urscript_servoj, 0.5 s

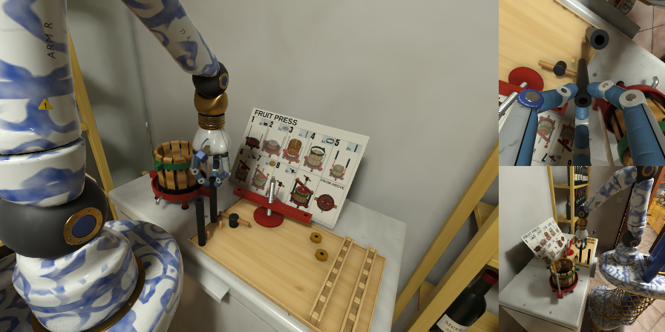R joints -11 4 -7 130 1 46 -87, 376 23 176, 0 0 -100, 0 100 0, 14, tips 0 -14 146, 13 8 146, -13 7 146. Torso joints 585. Base. Camera 9 -330 514, 72 48 -50, 58 -81 5
servoj([-0.1874, 0.0725, -0.1227, 2.2762, 0.0180, 0.7950, -1.5146])
rq_move(231)
set_thumb([0.000, -0.014, 0.146])
set_index([0.013, 0.008, 0.146])
set_middle([-0.013, 0.007, 0.146])
set_torso([0.585])
set_base([0.000, 0.000, 0.0000])

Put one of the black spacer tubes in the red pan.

servoj([-0.2405, -0.0764, -0.0547, 2.0237, -0.0015, 1.1934, -1.3806])
rq_move(255)
set_thumb([0.000, 0.001, 0.138])
set_index([-0.007, -0.005, 0.132])
set_middle([0.007, -0.004, 0.133])
